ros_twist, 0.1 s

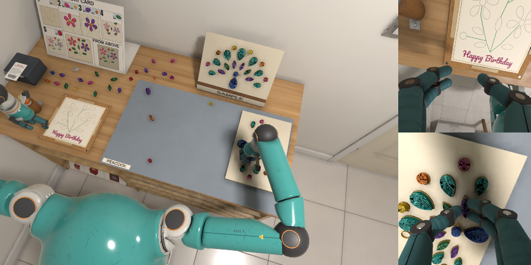R 400 -461 852, 0 1 -100, -12 99 1, 8, tips 0 -13 145, 12 12 147, -12 12 146. L 393 384 912, 1 0 -100, 0 -100 0, 40, tips 0 29 145, 12 -28 147, -12 -28 147. Base. Camera 65 -296 1812, 40 5 -92, 14 -99 1

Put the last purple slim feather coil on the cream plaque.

right_twist: {linear: {x: -0.001, y: 0.007, z: -0.017}, angular: {x: -0.04, y: 0.00, z: -0.04}}
right_gripper: {position: 0.000}
right_thumb: {thumb_x: 0.000, thumb_y: 0.000, thumb_z: 0.000}
right_index: {index_x: 0.000, index_y: 0.000, index_z: 0.000}
right_middle: {middle_x: 0.000, middle_y: 0.000, middle_z: 0.000}
left_twist: {linear: {x: 0.000, y: 0.000, z: 0.000}, angular: {x: 0.00, y: 0.00, z: 0.00}}
left_gripper: {position: 0.040}
left_thumb: {thumb_x: 0.000, thumb_y: 0.000, thumb_z: 0.000}
left_index: {index_x: 0.000, index_y: 0.000, index_z: 0.000}
left_middle: {middle_x: 0.000, middle_y: 0.000, middle_z: 0.000}
cmd_vel: {linear: {x: 0.000, y: 0.000}, angular: {z: 0.00}}
